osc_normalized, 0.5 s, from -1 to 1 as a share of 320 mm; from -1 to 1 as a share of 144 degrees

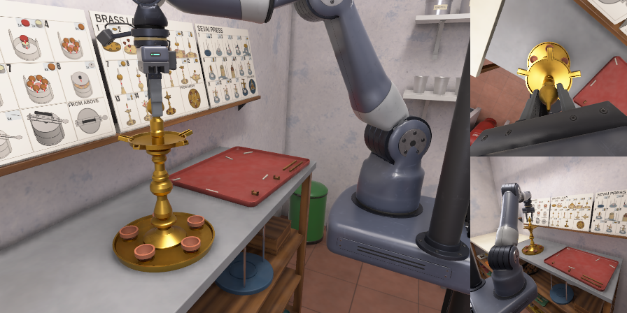R 483 350 313, 0 0 -100, 79 -62 0, 35. Base. Camera 1 829 427, 49 -81 -31, -85 -52 0

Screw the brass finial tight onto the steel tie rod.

[0.000, 0.000, 0.000, 0.000, 0.000, -0.002, 0.17, 0.000, 0.000, 0.000]
